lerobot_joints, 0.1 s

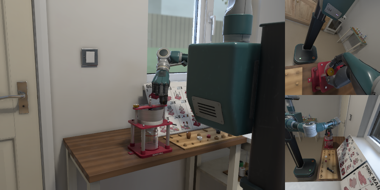R joints 91 36 -87 83 127 -95 -90, 494 -77 226, -1 -1 -100, -77 64 0, 32, tips 15 23 125, 24 70 126, 6 70 125, -10 40 66, -22 39 59. Torso joints 679. Base. Camera -410 549 445, 86 -49 -18, -49 -87 2
{"j1.pos": 90.6, "j2.pos": 35.9, "j3.pos": -86.9, "j4.pos": 82.6, "j5.pos": 126.9, "j6.pos": -95.1, "j7.pos": -90.3, "grip.pos": 33, "thumb_x.pos": 15.0, "thumb_y.pos": 23.2, "thumb_z.pos": 124.7, "index_x.pos": 24.2, "index_y.pos": 69.8, "index_z.pos": 125.6, "middle_x.pos": 5.7, "middle_y.pos": 70.3, "middle_z.pos": 124.9, "ring_x.pos": -9.9, "ring_y.pos": 40.3, "ring_z.pos": 65.6, "little_x.pos": -21.7, "little_y.pos": 39.2, "little_z.pos": 59.1, "t1.pos": 678.8, "forward.pos": 0.0, "left.pos": 0.0, "turn_left.pos": 0.0}

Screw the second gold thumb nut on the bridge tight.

{"j1.pos": 90.7, "j2.pos": 35.9, "j3.pos": -86.9, "j4.pos": 82.5, "j5.pos": 126.9, "j6.pos": -95.2, "j7.pos": -90.2, "grip.pos": 29, "thumb_x.pos": 15.0, "thumb_y.pos": 27.2, "thumb_z.pos": 124.7, "index_x.pos": 23.2, "index_y.pos": 65.8, "index_z.pos": 125.6, "middle_x.pos": 6.7, "middle_y.pos": 68.3, "middle_z.pos": 125.9, "ring_x.pos": -9.9, "ring_y.pos": 40.3, "ring_z.pos": 65.4, "little_x.pos": -21.5, "little_y.pos": 39.2, "little_z.pos": 59.1, "t1.pos": 678.8, "forward.pos": 0.0, "left.pos": 0.0, "turn_left.pos": 0.0}
